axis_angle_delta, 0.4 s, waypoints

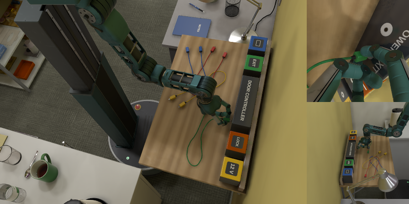R 516 -136 43, 58 -20 -79, 75 -26 61, 24, tips 0 29 105, 12 7 151, -14 8 151. Base. Camera 467 -626 1207, -21 41 -89, 98 15 -16

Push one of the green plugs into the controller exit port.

position: 0.6 -0.1 0.0; rotation: 0.34 0.89 0.29 0.1; gripper: 0.9; thumb: 0.0 0.0 0.1; index: -1.0 -0.6 -0.6; middle: 1.1 -0.6 -0.5
base: 0.0 0.0 -0.1
